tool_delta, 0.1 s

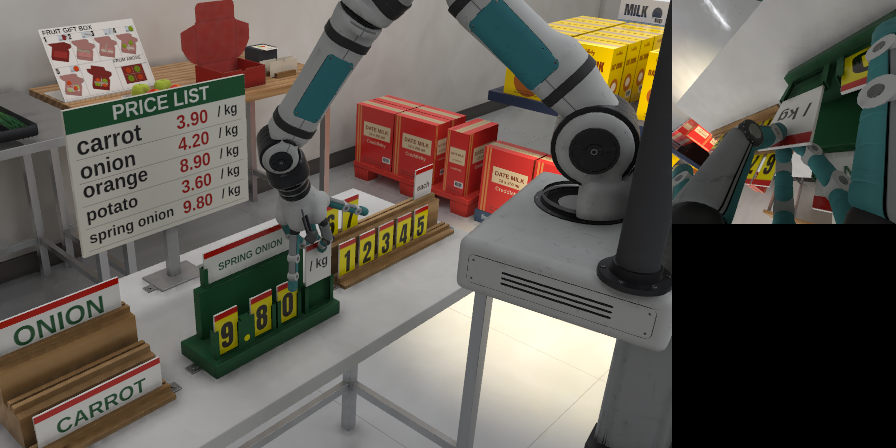R -23 637 1241, 27 90 34, -74 -3 67, 4, tips 0 -9 146, 108 -35 134, 7 9 146, -7 9 147, -108 -35 134. Base. Camera 809, 1 43 90, 100 -2 0

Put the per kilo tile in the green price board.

R506500511500500500496t500503498i500500500m498498499r502498499l500500500
